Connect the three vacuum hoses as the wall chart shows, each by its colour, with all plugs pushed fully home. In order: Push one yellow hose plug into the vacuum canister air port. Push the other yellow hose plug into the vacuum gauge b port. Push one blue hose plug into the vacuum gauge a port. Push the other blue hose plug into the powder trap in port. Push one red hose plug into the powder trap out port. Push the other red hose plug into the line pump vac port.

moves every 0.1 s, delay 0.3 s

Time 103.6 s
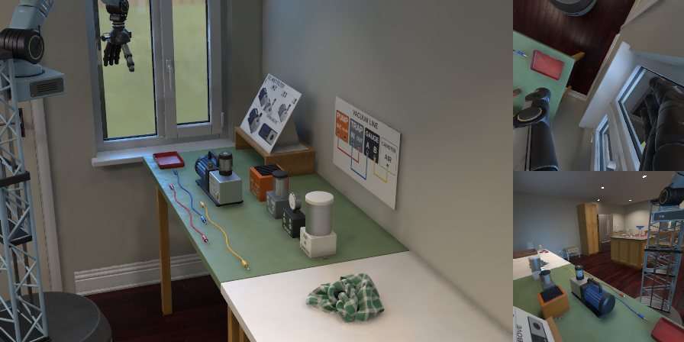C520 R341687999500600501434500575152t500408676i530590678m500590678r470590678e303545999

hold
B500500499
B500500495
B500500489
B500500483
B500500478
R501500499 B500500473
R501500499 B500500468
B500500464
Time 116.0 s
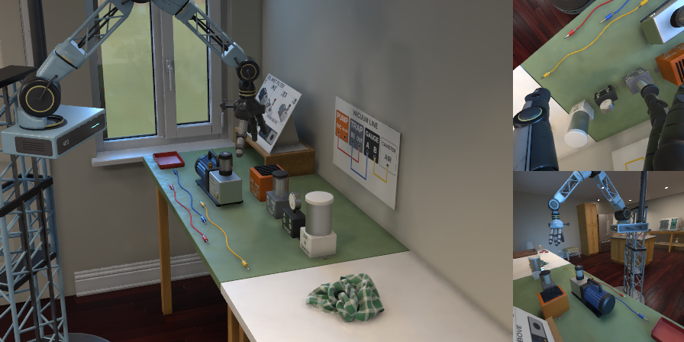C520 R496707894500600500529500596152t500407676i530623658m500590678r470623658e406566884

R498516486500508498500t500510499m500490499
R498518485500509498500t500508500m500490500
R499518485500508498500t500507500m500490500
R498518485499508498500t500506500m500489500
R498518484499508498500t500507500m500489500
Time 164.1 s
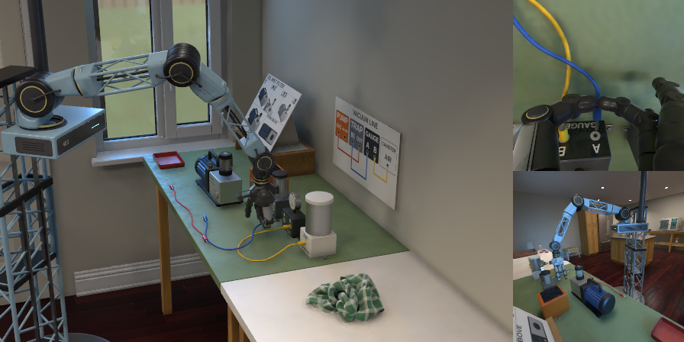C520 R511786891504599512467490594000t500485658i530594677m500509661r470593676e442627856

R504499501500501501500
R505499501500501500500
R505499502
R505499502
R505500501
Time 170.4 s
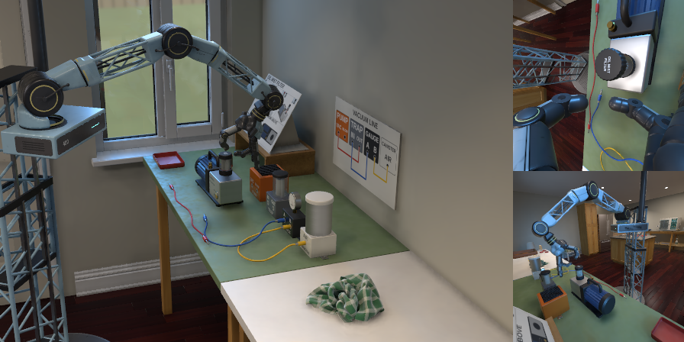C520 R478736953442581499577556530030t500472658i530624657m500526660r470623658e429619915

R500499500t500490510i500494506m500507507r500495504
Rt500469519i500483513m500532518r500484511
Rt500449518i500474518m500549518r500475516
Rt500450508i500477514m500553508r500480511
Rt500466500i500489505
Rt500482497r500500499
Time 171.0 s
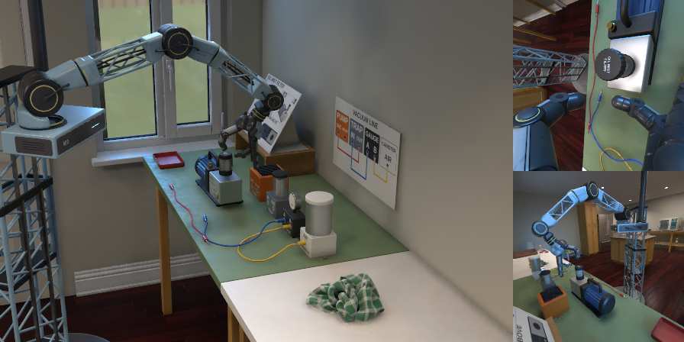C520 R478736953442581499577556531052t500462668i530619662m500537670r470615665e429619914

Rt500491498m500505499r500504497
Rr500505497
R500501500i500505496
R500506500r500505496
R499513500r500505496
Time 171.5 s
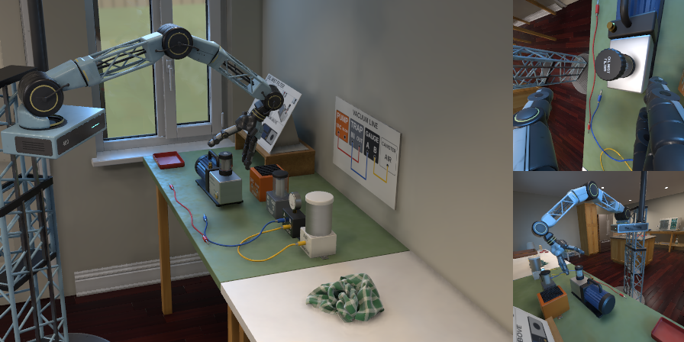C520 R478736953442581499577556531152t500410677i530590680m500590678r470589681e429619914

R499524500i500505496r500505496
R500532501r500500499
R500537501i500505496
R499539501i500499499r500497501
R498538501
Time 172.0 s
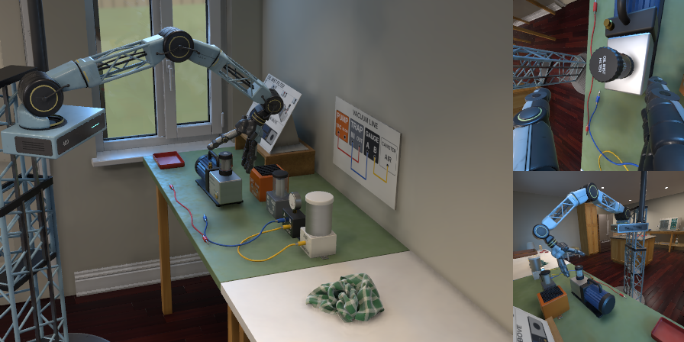C520 R478742953441581499577556531152t500407676i530591680m500590678r470593678e430623915

R499533501
R500523500
R497512499
R489505496e497490503
R482500493e495478503
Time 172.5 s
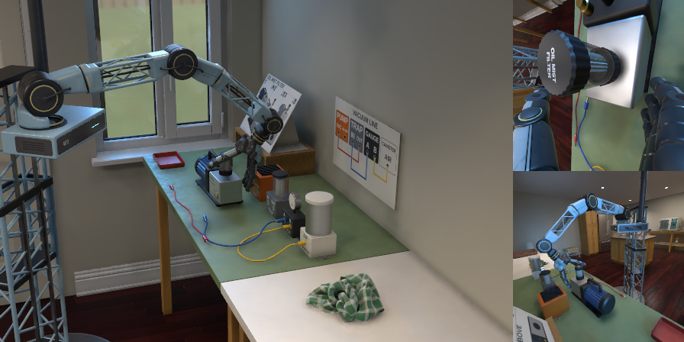C520 R478762954441581499577556530152t500407676i530591678m500590678r470591678e433639916

R478499492
R475499491500501500500
R471500490499504501500i500493503m500489505
R469500491499506502500i500486507m500481509
R469500491498507504500i500477511m500472514
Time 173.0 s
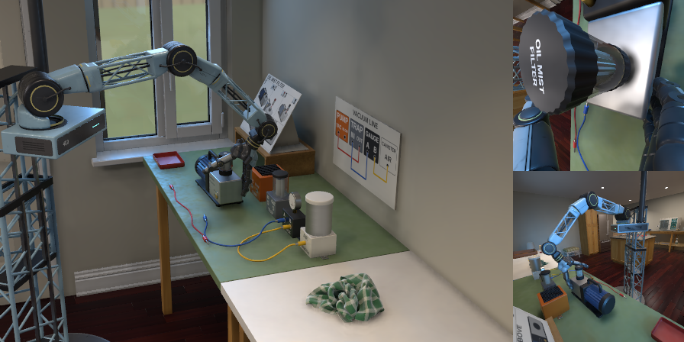C520 R472765952442582500578555531152t500407676i530597675m500600674r470591678e432634917

R467500490498508504500i500471514m500464518
R464501490498509503500i500467516m500458520
R463501492499509503500i500462516m500454520
R463500494499508504500i500459516m500451520
R462500496499508505500i500456516m500451519
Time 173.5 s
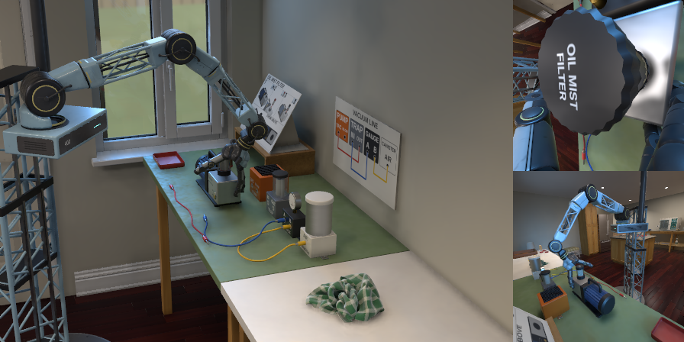C520 R464765951444583506582553523152t500407676i530610668m500614664r470591678e430622914

R463500499499507505500i500454516m500447519
R463500502499506505500i500451516m500443519
R462500504500506506500i500449515m500439519
R460499504500506506500i500448515m500436518
R459499505501505507500i500447514m500436517
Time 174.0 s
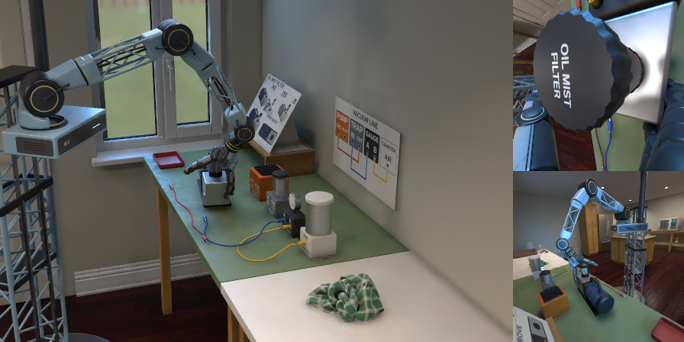C520 R455766949448584516585552508152t500407676i530605671m500609669r470591678e429613911

R462499507501503507500i500448512m500438515e499500502
R470499508i500449511m500440513e500504505
R481499508502497507500i500450510e503510504
R498499507i500452509m500445510
R511499506
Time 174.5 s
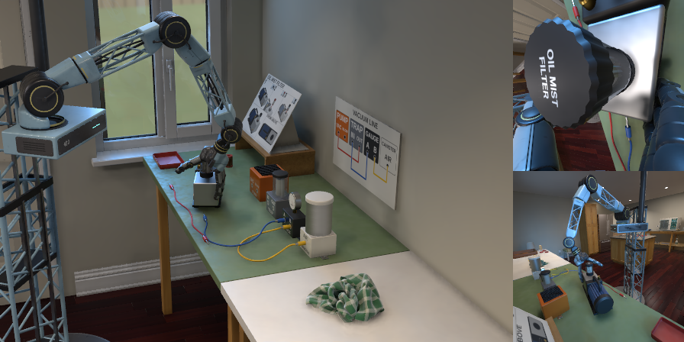C520 R446766949452585523586551493152t500408676i530594677m500599675r470591678e427607909

R515499506i500463505m500456506
R513500503i500475503m500467504
R509499502i500486501m500479502
R504499501i500499500m500486501
R501499501i500508499m500497500
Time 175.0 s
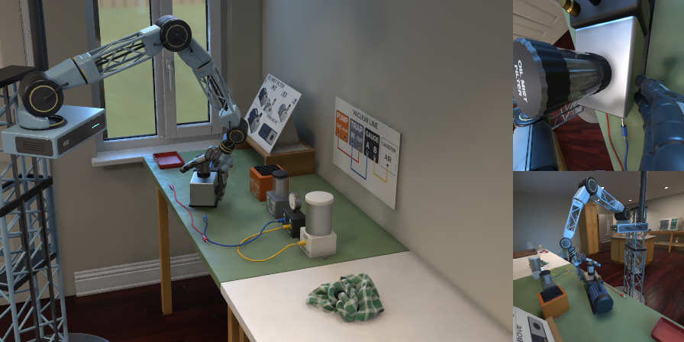C520 R452766949450583523584553493137t500408676i530565685m500568684r470591678e428611909

Ri500515498m500504499
Ri500527495m500509499
Ri500526494m500514498
R501498499i500519494m500525495
R503491498498498499500i500510496m500524494
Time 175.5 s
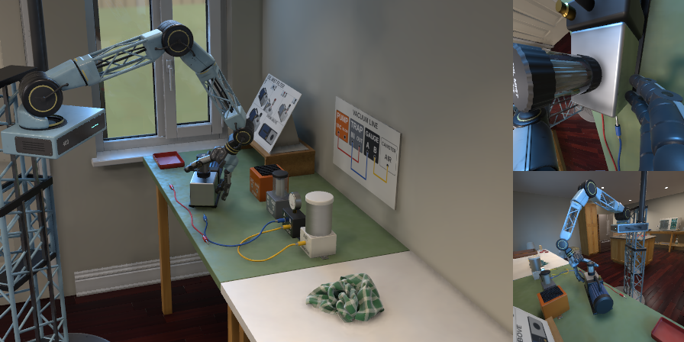C520 R455766950447582523583555496127t500408676i530563685m500558686r470591678e430615909

R505481497496495497500m500517495
R507467494491490494500m500508497
R507457490487485491500m500503498
R507453488486483489500
R507457488487483489500m500501499
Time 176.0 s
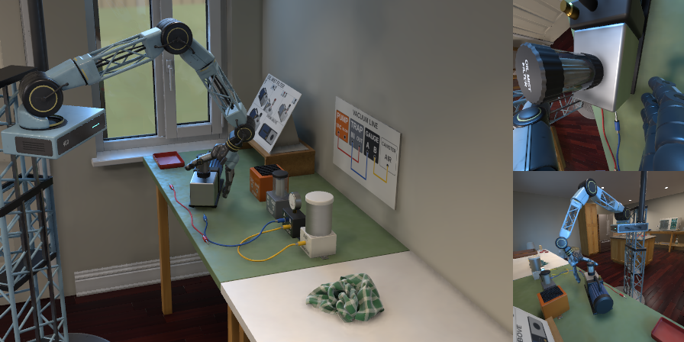C520 R456762949447583519584554498152t500408676i530590679m500587680r470591678e428612910

R506467489489485490500
R504478492491488492500
R502487496494491495500
R502494498496495497500
R501498498
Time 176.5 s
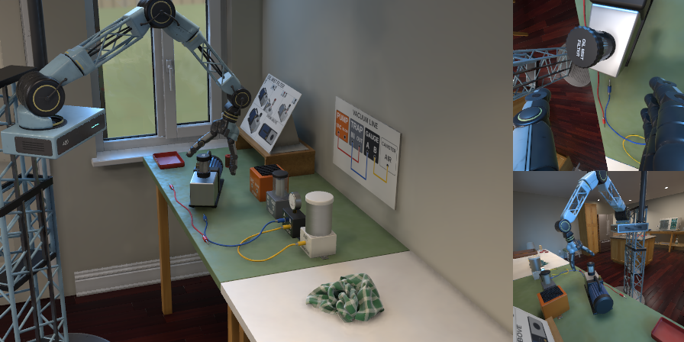C520 R460740942463592488592538512152t500407676i530590678m500590678r470591678e412592922

R500499499499499500500
hold
hold
Rr500501500
Ri500508496r500508497
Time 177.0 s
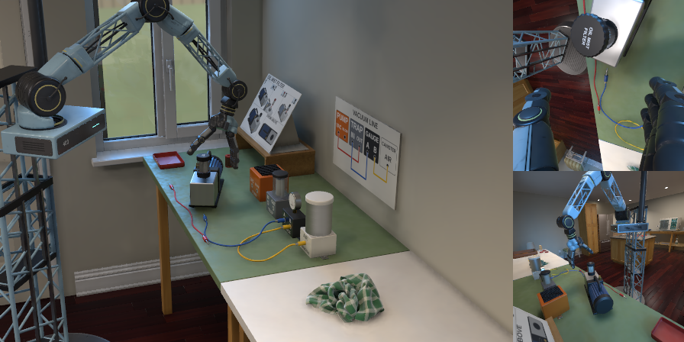C520 R461737941470593479592534517152t500407676i530590678m500590678r470591678e407589926

Ri500517491r500517491
Ri500522488r500527483
Ri500522486r500523485
Ri500519487r500518487
hold
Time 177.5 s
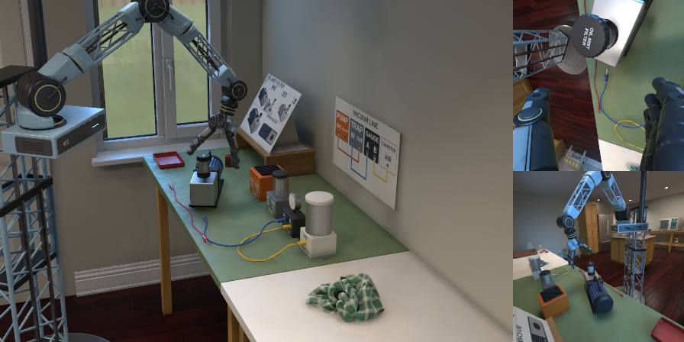C520 R461737941470593479592534518152t500407676i530598675m500590678r470598675e407590926

Ri500507495
hold
R500500499500499500500t500502500m500497500
R500500499500497500500t500506500m500494500e497500504
R500500497500493499500t500508500m500491500
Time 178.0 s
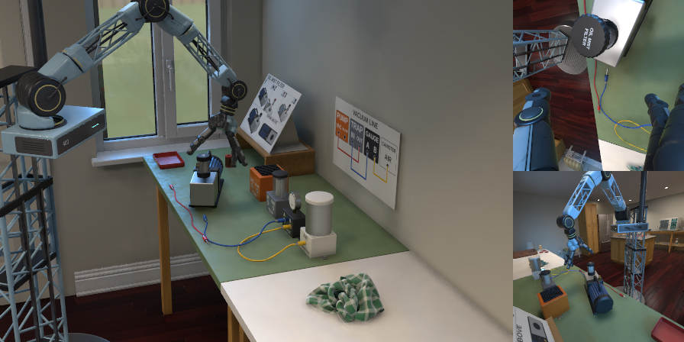C520 R461737941470593479592534518152t500408676i530624657m500590678r470624657e407590926

R501500492500487498500t500510499m500490500
R502499486501482497500t500510499m500490500
R503500482501479497500t500509500m500490500
R503501480501479497500t500507500m500490500
R503502481501479497500t500506500m500489500
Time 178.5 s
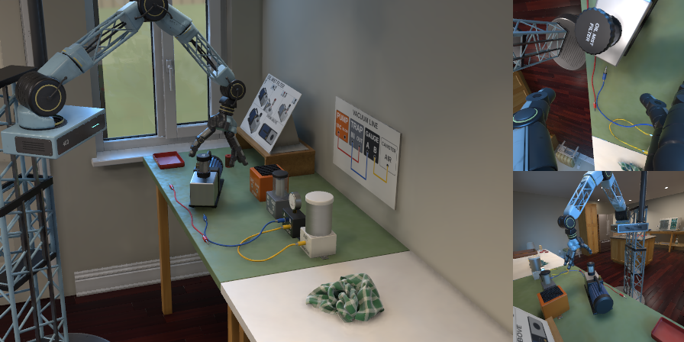C520 R462737939473593476590533528140t500416677i530624658m500580678r470624657e406589927

R503503480501478497500t500506500m500489500
R503504480501478498500t500507500m500489500
R502504481502479498500t500508500m500489500
R502506482502479497500t500508499m500489500
R501506483502479497500t500509499m500488498
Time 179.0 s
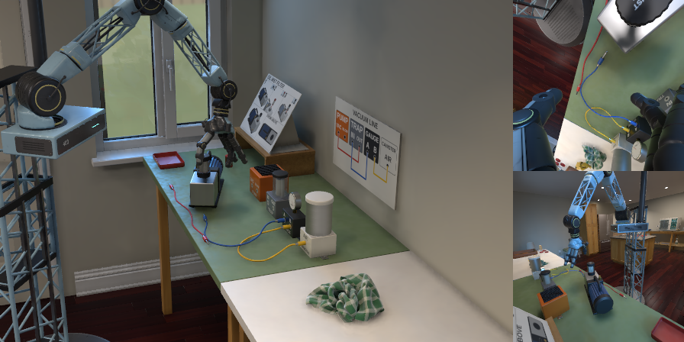C520 R464738928489595471573527562113t500428677i530624658m500564678r470625657e403582924

R501506484502479498500t500509499m500488493
R501508484502479498500t500509500m500489489
R500509485503479498500t500509500m500490485
R499509487503479499500t500509500m500490488
R499510488503479499500t500510497m500490494
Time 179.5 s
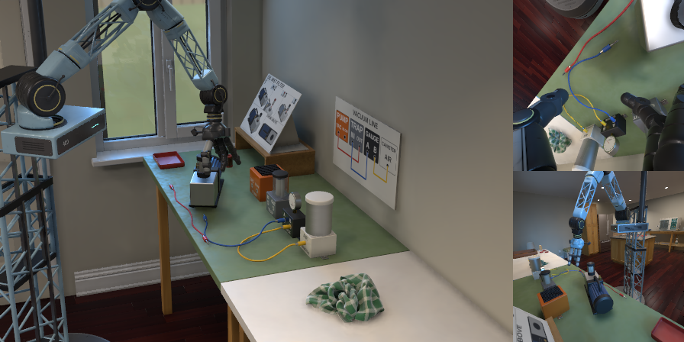C520 R465741919505596473543522587083t500439676i530624658m500545676r470625657e403578918

R499511488503479499500t500511491m500490498
R498511489503478499500t500511487m500494500
R498512490504479500500t500511485m500494500
R498513492504479500500t500510490
R498514492503479500500t500509495
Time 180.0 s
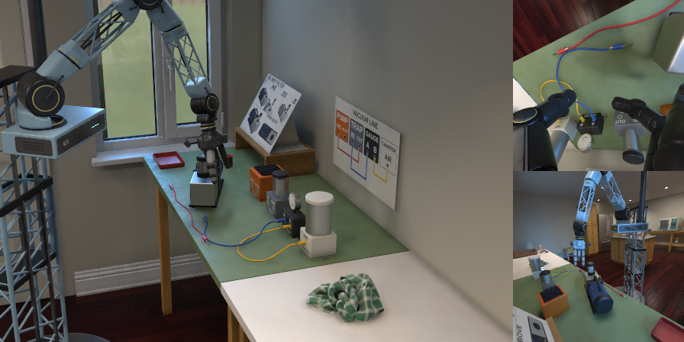C520 R466747912516597482505517598052t500453673i530624658m500529660r470625657e405576912

R497514494503479500500t500507499
R495515495504479501500t500506500
R496516494504479501500t500505501
R497516495503479501500t500503500i500500499m500498499
R495517497503479501500t500499500i500501499m500500499
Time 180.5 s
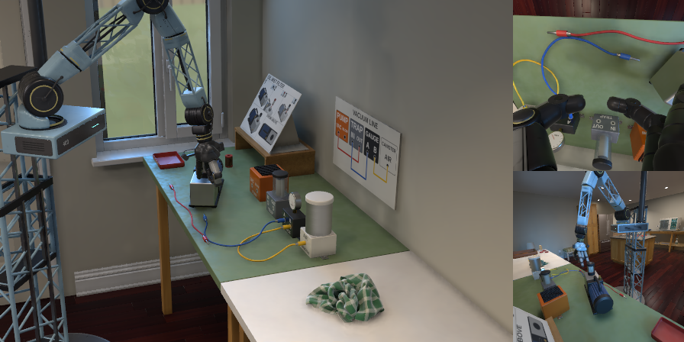C520 R465754908521598495465512593030t500469658i530624658m500523660r470625657e411578903

R494518498503479502500t500501500i500503498m500501500
R495518498503479502500t500502500i500505496m500501500
R495518499504479502500i500502498
R494519501503479502500
R494520501503479502500
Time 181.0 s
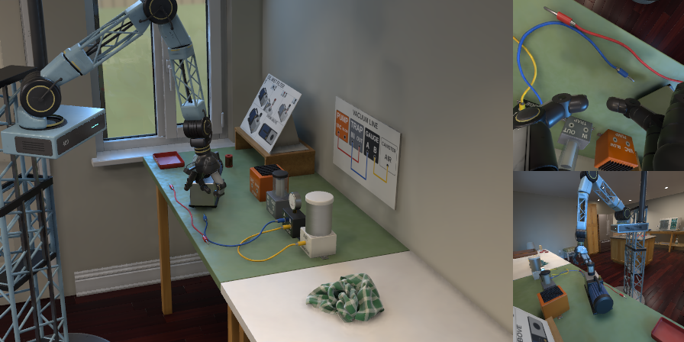C520 R462764907517598508431506572026t500473658i530623659m500523660r470625657e421585890

R493521502503478503500i500502498e520530442
R494521501502479503500e518535439
R492521503502478503500e516541437
R494521504502478503500e513543442
R494519504502480503500e510543452
